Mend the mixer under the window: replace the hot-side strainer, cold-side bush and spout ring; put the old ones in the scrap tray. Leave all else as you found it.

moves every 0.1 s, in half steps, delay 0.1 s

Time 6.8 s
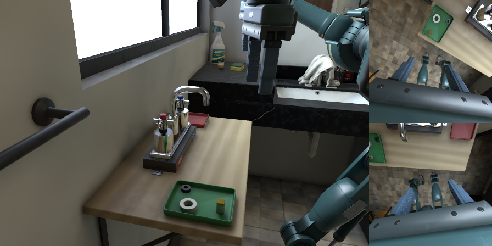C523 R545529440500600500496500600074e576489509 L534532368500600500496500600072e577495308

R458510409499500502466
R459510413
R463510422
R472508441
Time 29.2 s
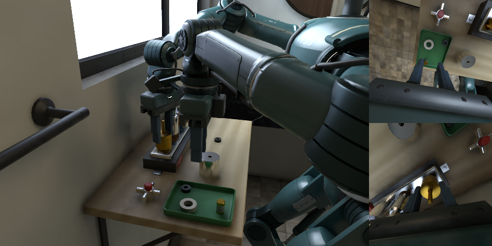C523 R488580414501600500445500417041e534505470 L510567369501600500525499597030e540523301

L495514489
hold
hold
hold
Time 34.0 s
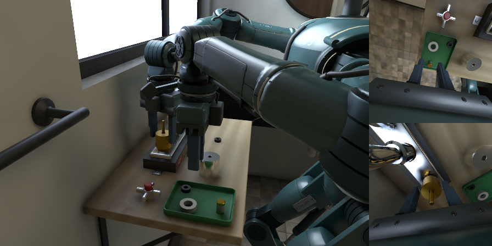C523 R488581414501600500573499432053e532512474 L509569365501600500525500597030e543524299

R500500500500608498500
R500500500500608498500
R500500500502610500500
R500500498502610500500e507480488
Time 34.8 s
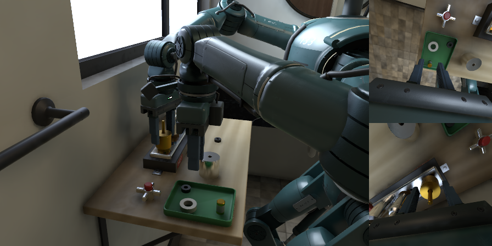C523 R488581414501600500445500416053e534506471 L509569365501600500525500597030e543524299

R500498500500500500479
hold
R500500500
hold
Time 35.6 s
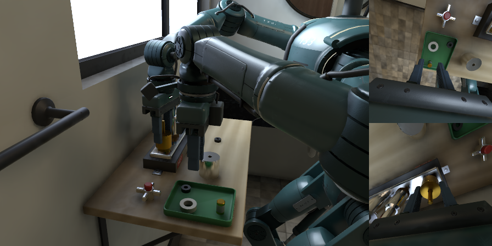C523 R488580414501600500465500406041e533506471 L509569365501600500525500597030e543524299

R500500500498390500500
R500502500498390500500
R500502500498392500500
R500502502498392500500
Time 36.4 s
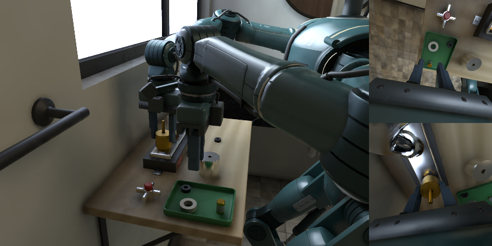C523 R489580413501600500596500471041e532513474 L509569365501600500525500597030e543524299

R499502504500390500500
R497502505500392500500
R497502505500392500500
R497502503498390500500
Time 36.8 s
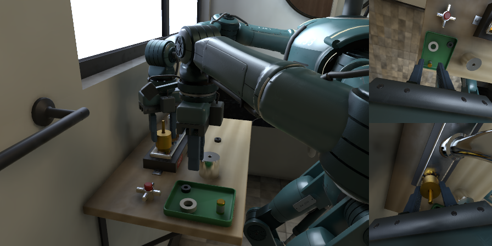C523 R489580413501600500591499541041e531515475 L509569365501600500525500597030e543524299

R497502503498390500500
R495502503498392500500e498506500
R495502503499392502500
R495502503499390502500
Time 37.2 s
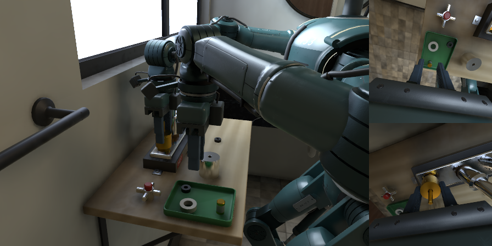C523 R489580414502600500522499597041e531517475 L509569365501600500525500597030e543524299

R494502501498398500500
R494502501496436501500 L500500500
hold
hold
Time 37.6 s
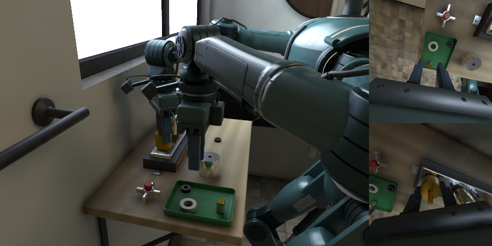C523 R489580414501600501464500593041e531519475 L509569365501600500525500597030e543524299

hold
R496502501498502500512
hold
hold
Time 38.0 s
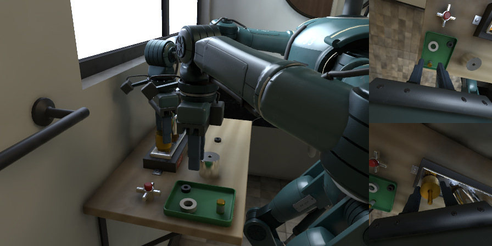C523 R489580414501600501464500593048e531519475 L509569365501600500525500597030e543524299

R500500498498500500500
R500500498500524500500
R500500500500568500500
R500500500500598500500
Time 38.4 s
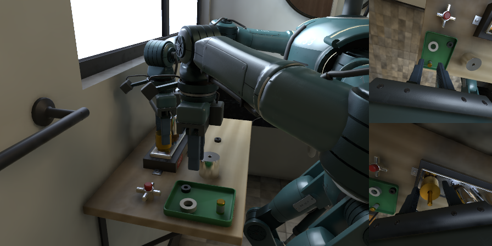C523 R488581414501600500470500596053e530519475 L509569365501600500525500597030e543524299

R500500500500608500500
R500500500502610500500
R500500500502610500500e503484495
R500500500500610500500
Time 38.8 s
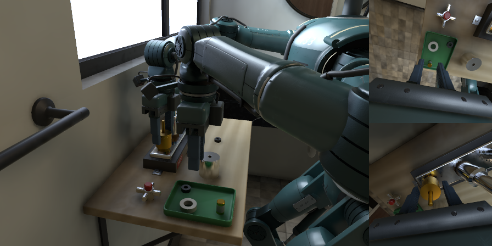C523 R488581414501600500555499584053e531517475 L509569365501600500525500597030e543524299

R500500500500608498500
R500500500500608498500
R500500500502610500500
R502500500502610500500
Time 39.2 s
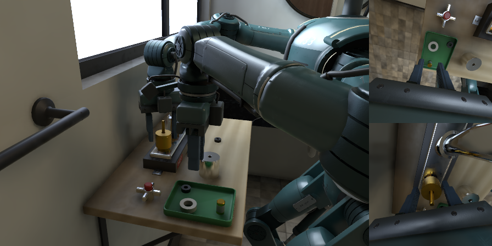C523 R488581414501600499596499528053e531515475 L509569365501600500525500597030e543524299

R500500500502610500500
R500500500500608500500
R500500498500608500500e505482495
R500500500500610498500
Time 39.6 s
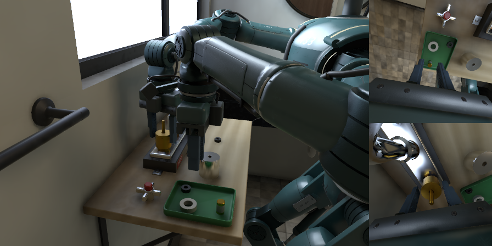C523 R488581414501600500580499440053e532513474 L509569365501600500525500597030e543524299

R500498500502610500500
R500500500502610500500
R500500500502610500500
R500500500500608498500
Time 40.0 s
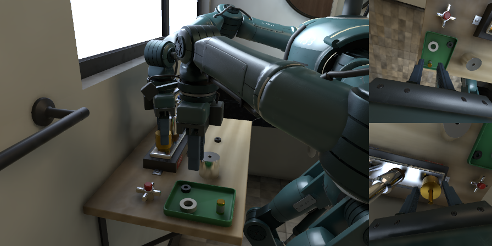C523 R488581414501600500510500401053e533509472 L509569365501600500525500597030e543524299

R500500500500608500500
R500500500502584500500
R500500500500542500500
R500500500
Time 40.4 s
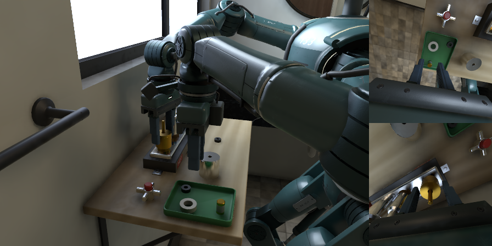C523 R488581414501600500446500416053e533506471 L509569365501600500525500597030e543524299

hold
R500500500500498500480
hold
hold
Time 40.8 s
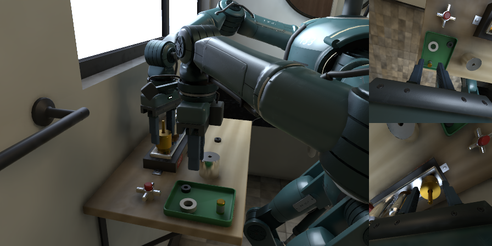C523 R488581414501600499445500417053e533506471 L509569365501600500525500597030e543524299

hold
hold
hold
hold
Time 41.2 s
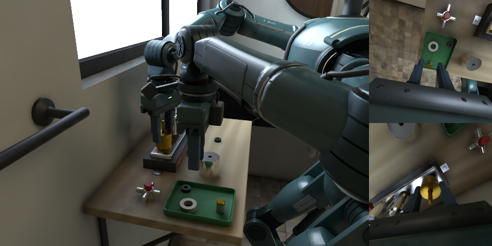C523 R488581414501600499445500417041e533506471 L509569365501600500525500597030e543524299

hold
R500500500500476500500
R500500500500432500490
R500500500500402500500
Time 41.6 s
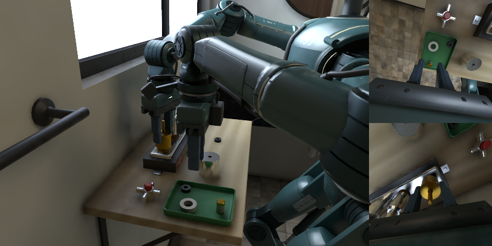C523 R488581414501600499450500413041e533507471 L509569365501600500525500597030e543524299

R500500500500392500500
R500500500498390500500e497508505
R500500502498392500500
R500500502498392500500
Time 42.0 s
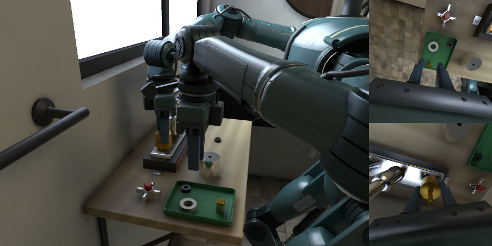C523 R488581414501600500525500403040e532509472 L509569365501600500525500597030e543524299

R500500502498390500500
R500500502498390500500
R499500502496390501500
R499500504496390501500
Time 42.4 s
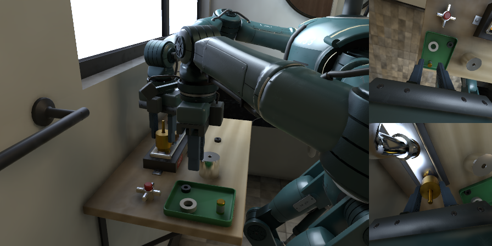C523 R489580413501600501588499452040e532512473 L509569365501600500525500597030e543524299

R499500504498392500500
R497502505498392500500
R497502505498390500500
R497502505498390500500
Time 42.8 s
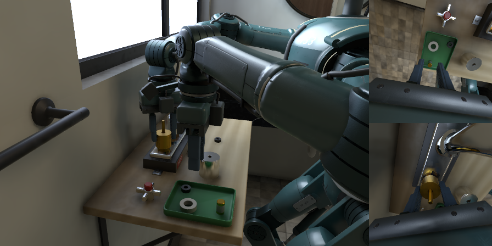C523 R489580413501600500595499532040e531515474 L509569365501600500525500597030e543524299

R497502503498392500500
R495502503498392500500
R495502503498390500500
R495502503498390499500
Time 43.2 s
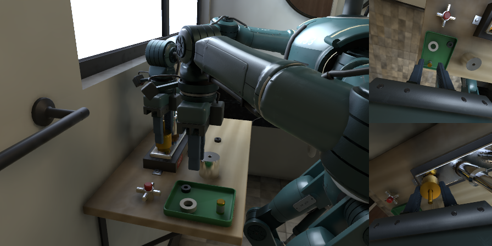C523 R489580414501600501542499591040e531517475 L509569365501600500525500597030e543524299

R495502503498392499500
R494502501496416501500
R494502501496458501500
hold
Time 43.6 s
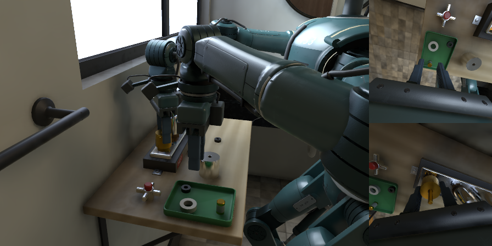C523 R489580414501600501465499594040e530519475 L509569365501600500525500597030e543524299

hold
R494502501498502500512
hold
hold
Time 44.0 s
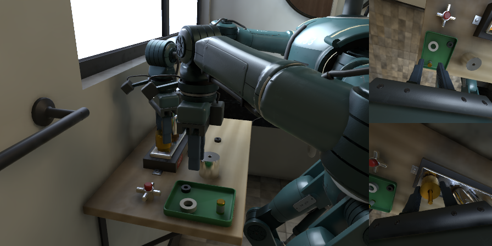C523 R489580414501600501464499593047e530519475 L509569365501600500525500597030e543524299

hold
R501500498498508499500e502490500
R501500498498546499500
R500500500500586500500
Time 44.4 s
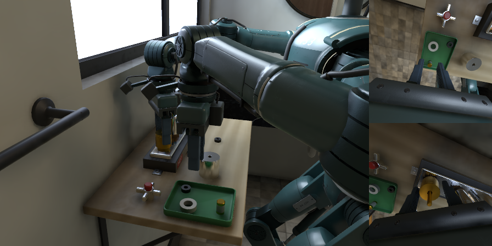C523 R488581414501600500470501595052e531519475 L509569365501600500525500597030e543524299

R500500500502606500500
R500500500502608500500
R500500500502608500500
R500500500500610500500
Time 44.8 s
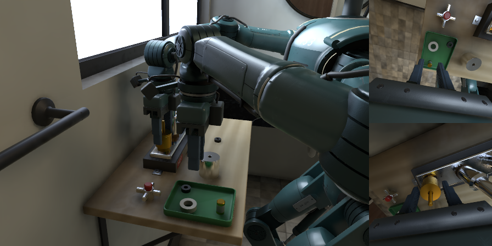C523 R488581414501600500545499589052e531517475 L509569365501600500525500597030e543524299

R500498500500610500500
R500498500500610500500
R500500500502610500500
R500502500501608498500
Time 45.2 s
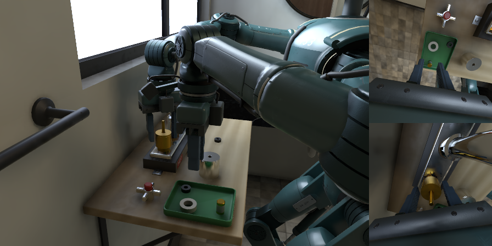C523 R488581414501600500596499527052e531515475 L509569365501600500525500597030e543524299

R500500498500608500500
R500500500500610500500
R500500500500610500500
R500500500502610500500
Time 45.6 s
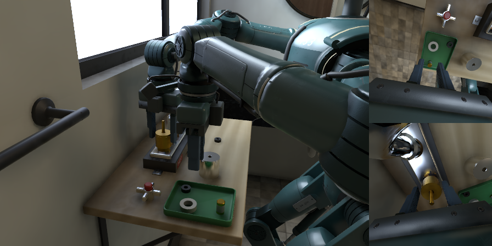C523 R488581414501600500586499448052e532513474 L509569365501600500525500597030e543524299

R500500500501608498500
R500500498500608500500e504482493
R500500500500610500500
R500500500502610500500
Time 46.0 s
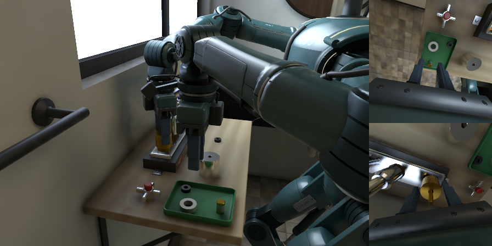C523 R488581414501600500531499405052e532510473 L509569365501600500525500597030e543524299

R500500500501610498500
R500500500500602500500
R500498500500564500500
hold
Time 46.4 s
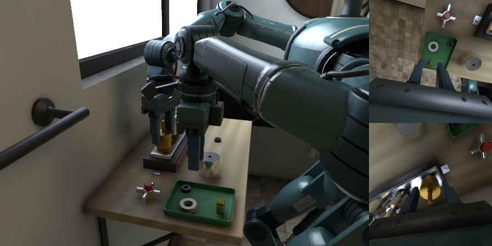C523 R488581414501600500448500415052e533507471 L509569365501600500525500597030e543524299

R500500500
R500500500500500500480
hold
hold
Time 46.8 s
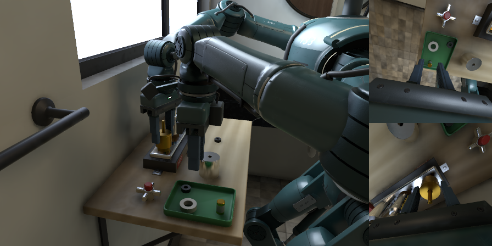C523 R488581414501600500444500417043e533507471 L509569365501600500525500597030e543524299

hold
R500500500500492500500
R500500500500454500500
R500500500498414500500
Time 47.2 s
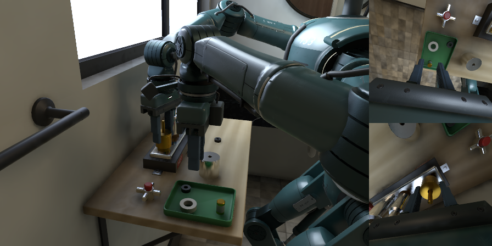C523 R488581414501600500450500414041e533507471 L509569365501600500525500597030e543524299

R500500500498394500500
R500500500498390500500
R500500500498390500500e499506506
R500502502498390500500
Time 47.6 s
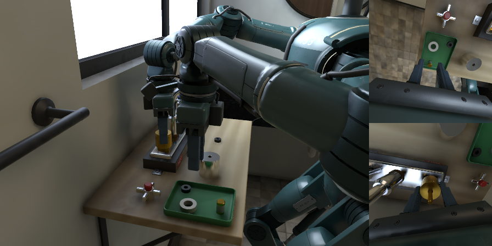C523 R488580414501600501525500403041e532510472 L509569365501600500525500597030e543524299

R500502502496390501500
R500502502496392501500
R499502502498392500500
R499502504498390499500
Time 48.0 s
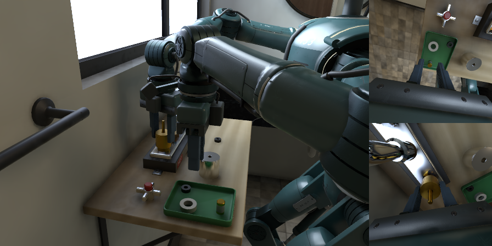C523 R489580413500600500588500452041e532512473 L509569365501600500525500597030e543524299

R499502504498390499500
R499502504498392500500
R497502505500392500500
R497502505500390500500
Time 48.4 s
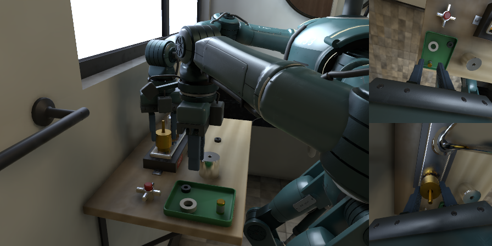C523 R489580413501600500595499531041e531515475 L509569365501600500525500597030e543524299

R497502505498390500500
R495502505498392500500
R495502503499392502500
R495502503499390502500
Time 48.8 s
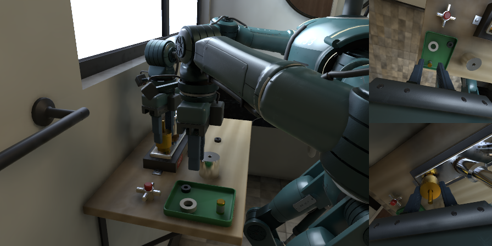C523 R489580414502600500542499591041e531517475 L509569365501600500525500597030e543524299

R495502503499390502500
R494502501496398501500
R494502501496436501500
hold
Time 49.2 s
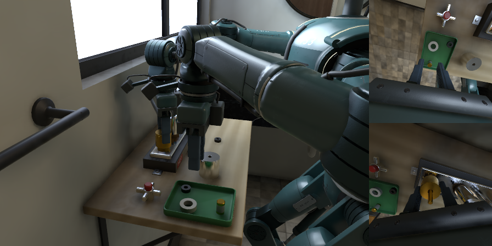C523 R489580414502600501468500595041e530519475 L509569365501600500525500597030e543524299

hold
R494502501498500500500
hold
hold
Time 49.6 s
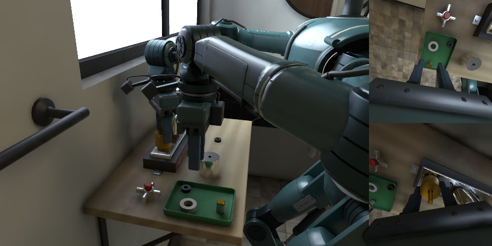C523 R489580414502600501463500593041e530520475 L509569365501600500525500597030e543524299

R494502501498502500512
hold
hold
hold
